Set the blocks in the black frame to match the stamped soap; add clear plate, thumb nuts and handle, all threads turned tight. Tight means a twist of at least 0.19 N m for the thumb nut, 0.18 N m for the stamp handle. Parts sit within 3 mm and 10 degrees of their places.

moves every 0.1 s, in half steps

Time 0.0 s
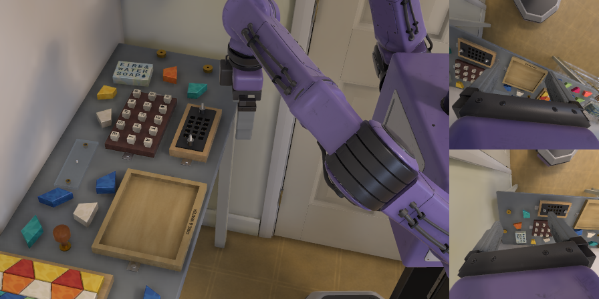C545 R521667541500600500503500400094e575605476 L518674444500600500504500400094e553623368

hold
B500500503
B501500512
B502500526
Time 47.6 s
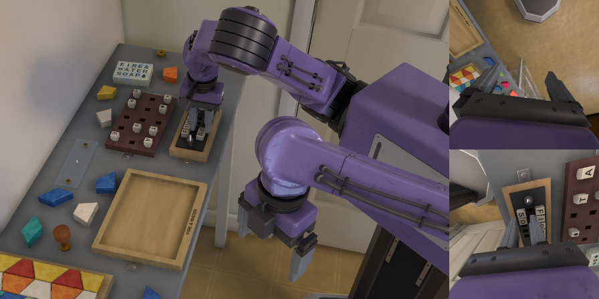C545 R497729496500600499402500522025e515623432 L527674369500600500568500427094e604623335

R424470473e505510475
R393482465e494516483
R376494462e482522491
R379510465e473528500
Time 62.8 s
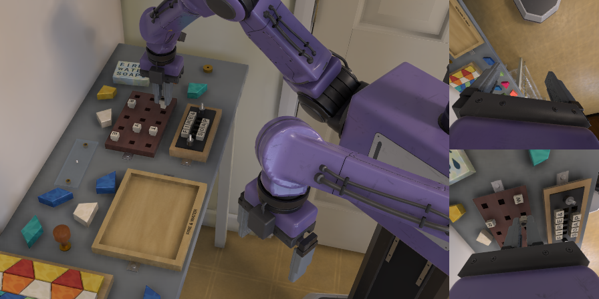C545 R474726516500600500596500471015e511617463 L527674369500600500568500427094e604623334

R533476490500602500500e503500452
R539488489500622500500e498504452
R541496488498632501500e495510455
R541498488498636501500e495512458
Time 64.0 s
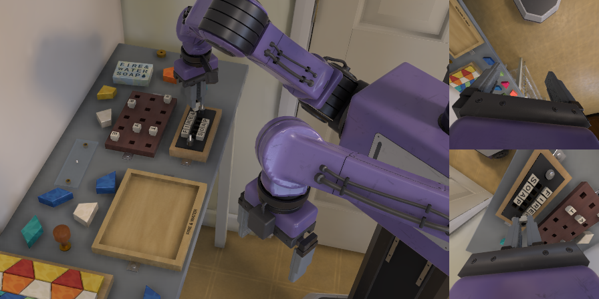C545 R495723510500600500413500451015e511621442 L527674369500600500568500427094e604623334

R539502489500626500500e501510479
R531510491500602500500e498510487
R521520494500570500500e492510497
R513528498500538500500e487510506
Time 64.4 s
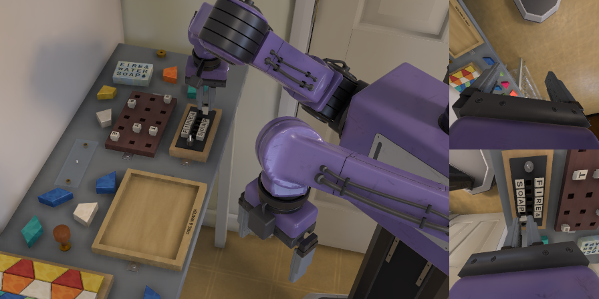C545 R501724509500600500401500514015e510623439 L527674369500600500568500427094e604623334

R506528499
R502522499
R500516500
R500512500500500500500
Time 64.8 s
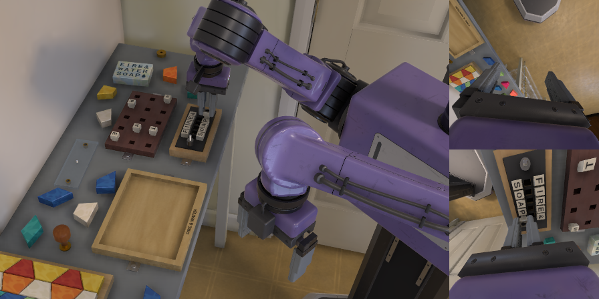C545 R501729509500600500402500521015e509624441 L527674369500600500568500427094e604623334

R500510500
R500506500
R500504500
hold
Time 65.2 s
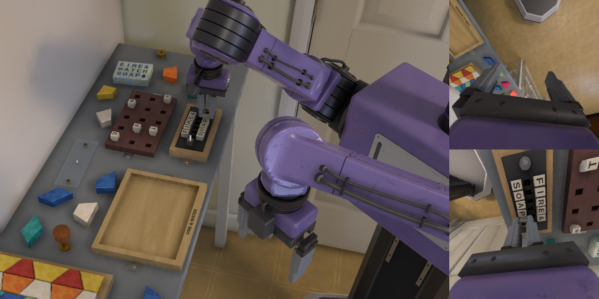C545 R501730509500600500402500521015e508625441 L527674369500600500568500427094e604623334

hold
hold
R500506500
R500512500
R500514500
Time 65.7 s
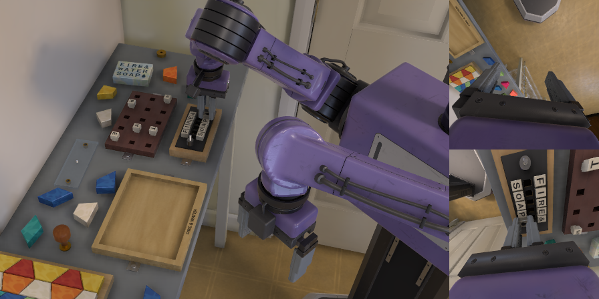C545 R501731509500600500402500521015e507625442 L527674369500600500568500427094e604623334

R500512500
R500512500
R500512500500500500510
hold
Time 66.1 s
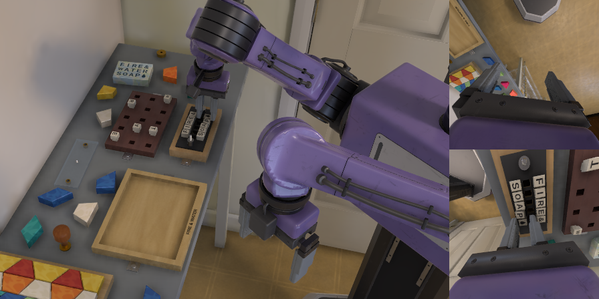C545 R501731509500600500402500521025e507625443 L527674369500600500568500427094e604623334

hold
hold
hold
R502492499
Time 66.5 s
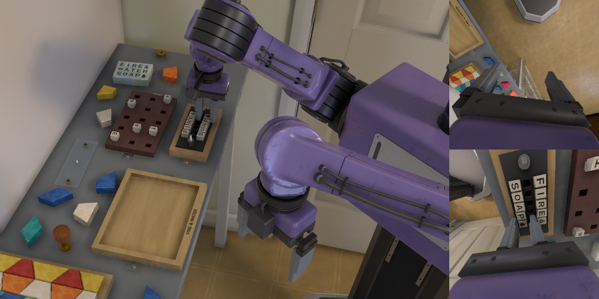C545 R501733509500600500402500521025e507625443 L527674369500600500568500427094e604623334

R500484500
R495472503
R485464510
R463464525e497502504
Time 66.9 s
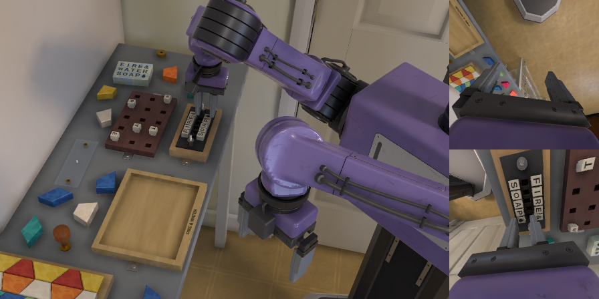C545 R500728509500600500402500521025e508624442 L527674369500600500568500427094e604623335

R438470545e482512522
R413484564e465524547
R398496574e460530563
R403508569e460536567
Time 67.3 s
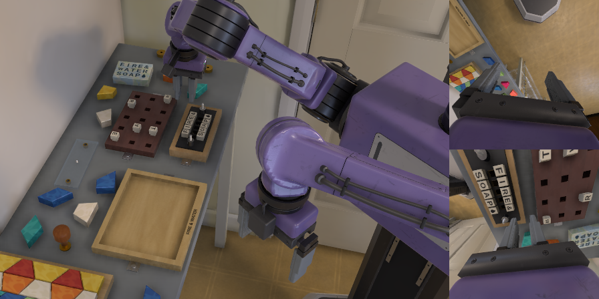C545 R485725520500600500402500521025e504627448 L527674369500600500568500427094e604623334

R417518557e465538560
R446530539
R470538520501502502500
R490536507
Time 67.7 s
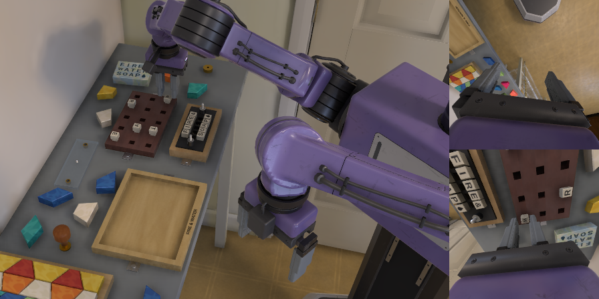C545 R476731527500600500402500521025e498633457 L527674369500600500568500427094e604623334

R496526502
R500514500
hold
hold
hold
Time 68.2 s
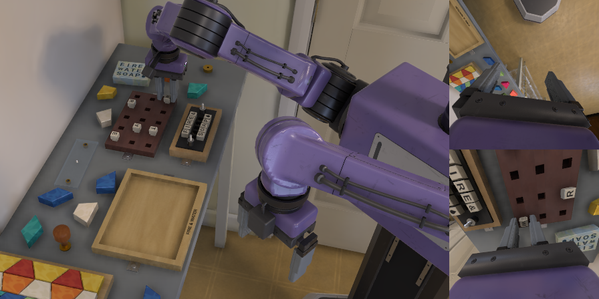C545 R475733527500600500402500522025e497635458 L527674369500600500568500427094e604623334

R502500499500500500475
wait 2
R500500500
hold
R500494500
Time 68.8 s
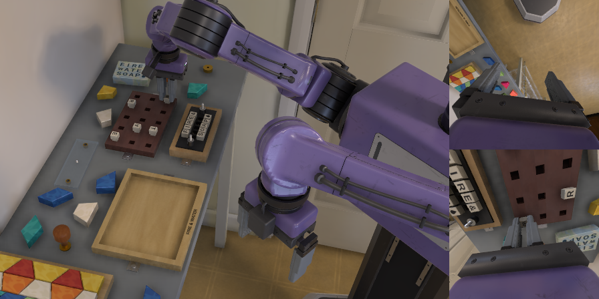C545 R476733527500600500402500522015e498635458 L527674369500600500568500427094e604623334

R500486500
R500472500
R503460496
R511454481
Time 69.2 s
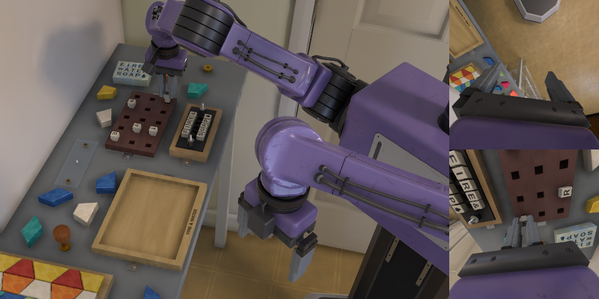C545 R476729527500600500402500522015e499633457 L527674369500600500568500427094e604623334

R521454462
R536466433e530472431
R548478409e539472413
R557490391e549474401
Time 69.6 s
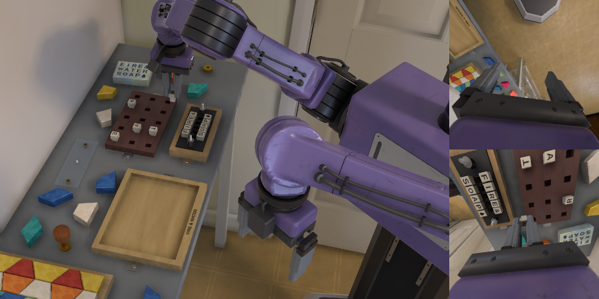C545 R481723517500600500402499522015e504627447 L527674369500600500568500427094e603623335

R561496386e559476403
R558502392e561482411
R551506405e558488424
R536516433
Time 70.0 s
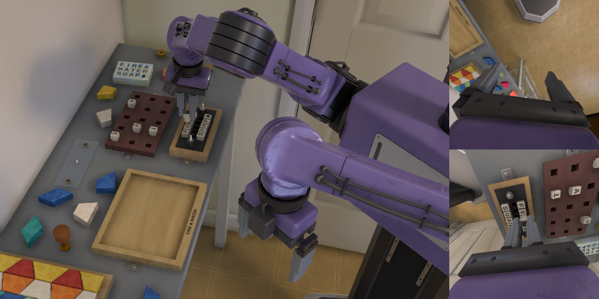C545 R491723498499600501402499522015e514624430 L527674369500600500568500427094e603623335

R522526460
R509530482
R502526495
R500518500
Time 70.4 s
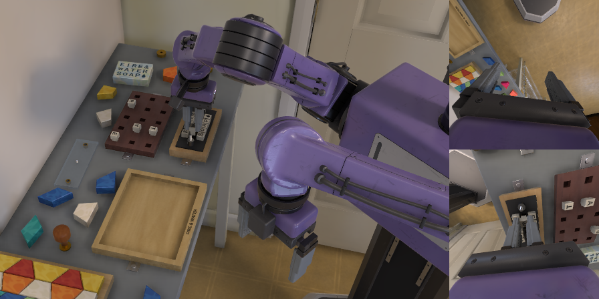C545 R493727493500600500402500522015e516624428 L527674369500600500568500427094e604623335

R500512500
R500510500
R500508500
R500506500
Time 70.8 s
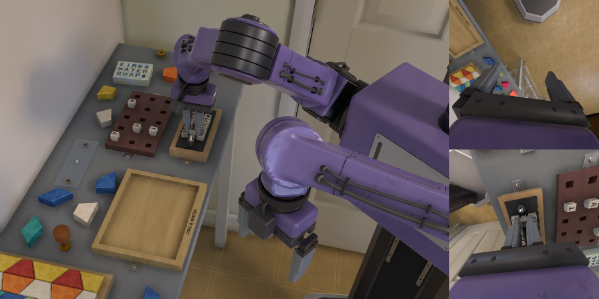C545 R494729493500600500402500522015e515625429 L527674369500600500568500427094e604623334

hold
hold
hold
R500504500
R500508500
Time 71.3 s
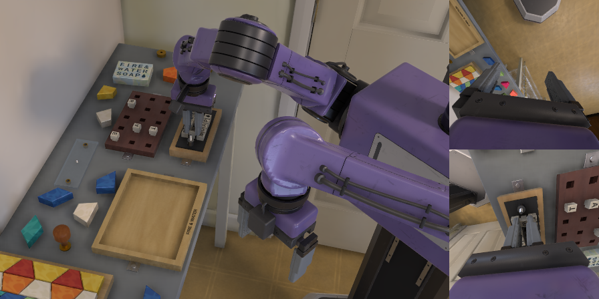C545 R493730493500600500402500522015e514625429 L527674369500600500568500427094e604623334

R500510500
R500506500500500500510
hold
hold
hold
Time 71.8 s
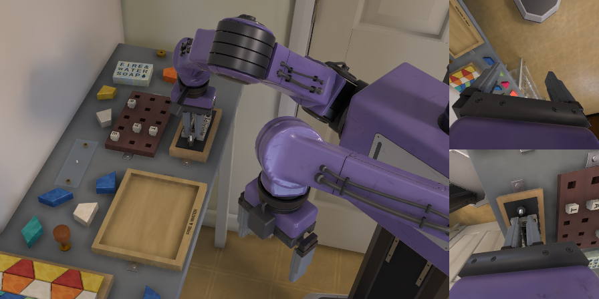C545 R493731493500600500402500522015e514625429 L527674369500600500568500427094e604623334

hold
hold
hold
R500494500
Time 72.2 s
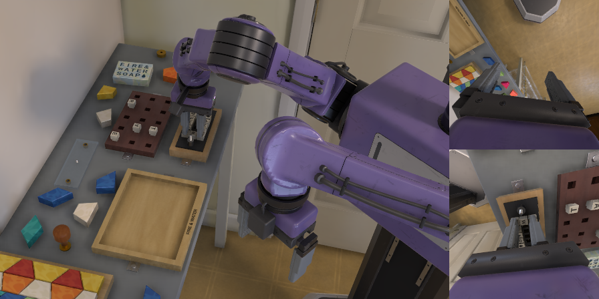C545 R493731493500600500402500522025e514625429 L527674369500600500568500427094e604623335

R500486500
R494474501
R481468503e507498492
R448472508e493506499
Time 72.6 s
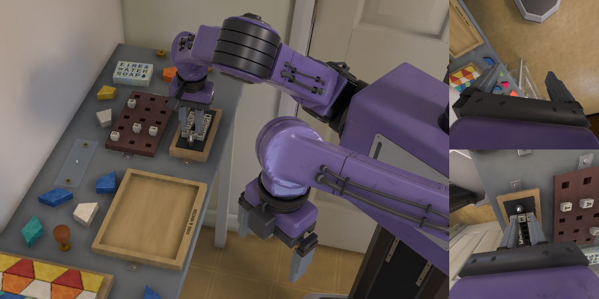C545 R491727493500600500402500522025e515624428 L527674369500600500568500427094e604623335

R413482515e473518513
R382494519e457526531
R369500521e451532540
R374508521e449536541
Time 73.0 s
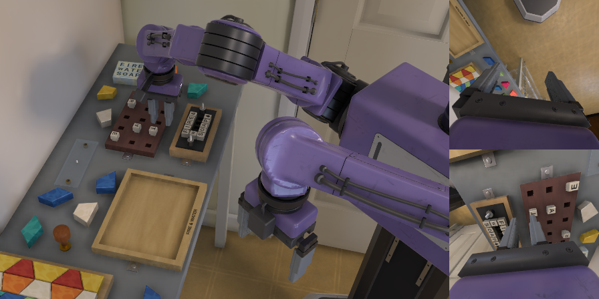C545 R472725496501600500402501522025e509628432 L527674369500600500568500427094e604623334

R391516519
R426528513
R459538507
R483538502
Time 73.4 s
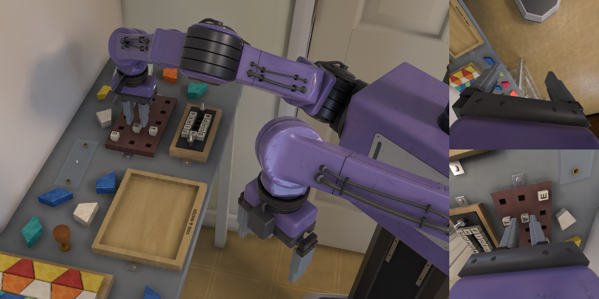C545 R459730499501600500402501522025e502634438 L527674369500600500568500427094e604623334

R496528500
R499516498
R502506499
hold
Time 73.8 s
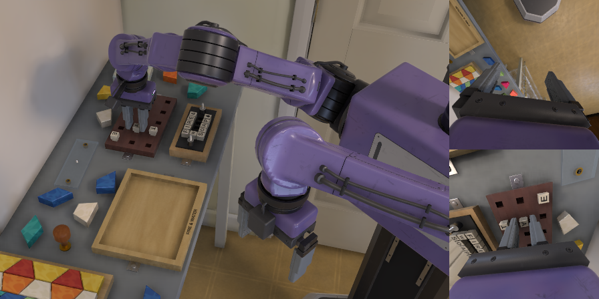C545 R459733498500600500402500522025e501636439 L527674369500600500568500427094e604623334

hold
hold
R500498500500500500475
hold
hold
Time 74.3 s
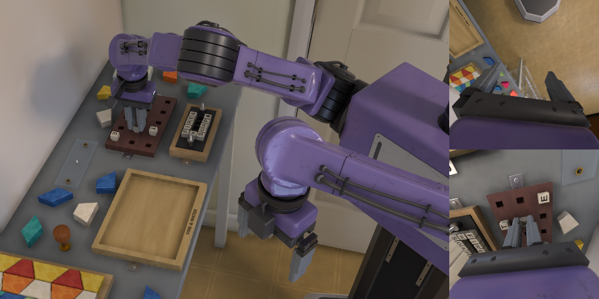C545 R459733498500600500402500522016e501636439 L527674369500600500568500427094e604623334

R500500500
hold
R500494500
R500484500
R502466499
R511454499e516480487
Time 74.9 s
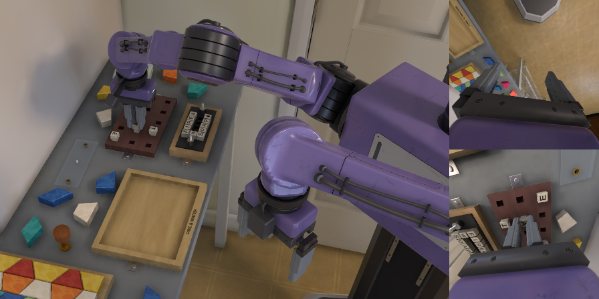C545 R459731499500600500402500522015e502634439 L527674369500600500568500427094e604623334

R535450498e528472479
R566456498e536466473
R603470495e545462469
R627484494e547462465
